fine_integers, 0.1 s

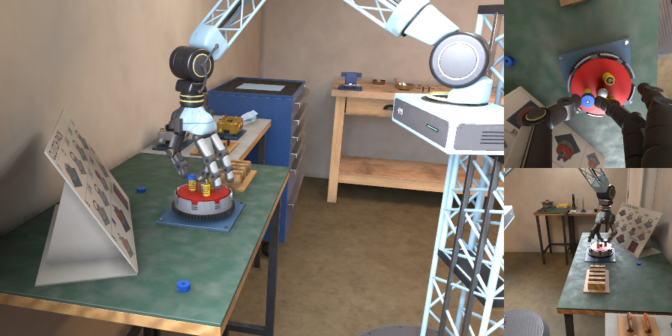R 732 3 965, 0 -1 -100, -86 51 -1, 20, tips 0 -23 175, 30 95 176, 0 20 177, -30 95 176. Base. Camera 664 1191 1353, -7 -95 -30, -100 6 3
73155,315,96462,15471,-27296,149,2038,0,-2341,17544,3034,9464,17612,0,2027,17734,-3034,9481,17645,0,0,0

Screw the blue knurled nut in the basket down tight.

73243,359,96511,9290,-29950,103,592,0,-1697,17265,3034,9464,17610,0,875,17339,-3034,9444,17662,0,-1,3
